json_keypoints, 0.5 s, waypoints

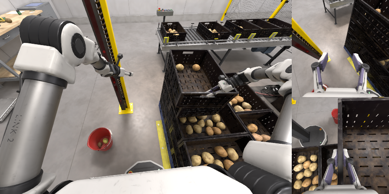R 551 -492 1051, 6 64 -77, 100 -7 1, 13. L 744 70 1127, 63 -43 -64, -56 -83 0, 70. Camera 131 -8 1618, 61 -6 -79, -9 -100 0
{"right": {"points": [544.2, -568.6, 1142.8, 534.6, -490.9, 1050.4, 567.4, -493.4, 1050.8]}, "left": {"points": [667.9, 121.1, 1204.7, 718.4, 32.2, 1127.4, 769.2, 107.0, 1127.5]}}

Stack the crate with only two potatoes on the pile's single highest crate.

{"right": {"points": [554.9, -604.6, 1140.2, 544.1, -529.1, 1046.9, 564.9, -528.6, 1047.2]}, "left": {"points": [668.8, 121.5, 1204.8, 718.1, 32.0, 1127.4, 769.8, 106.1, 1127.3]}}
